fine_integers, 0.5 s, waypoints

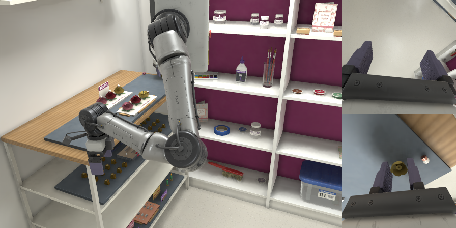R 192 -682 54, 0 0 -100, -87 -49 0, 31. L 266 363 112, 0 0 -100, 0 -100 0, 94. Base. Camera -79 1251 742, 10 -89 -45, -99 -10 -4
19182,-68170,5403,27081,-15909,-11,3137,26646,36288,11194,31414,-1,0,9400,0,0,0

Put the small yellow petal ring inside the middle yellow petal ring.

20714,-60882,11000,27480,-15282,-55,3117,26649,36304,11203,31416,0,0,9400,-20,1,1
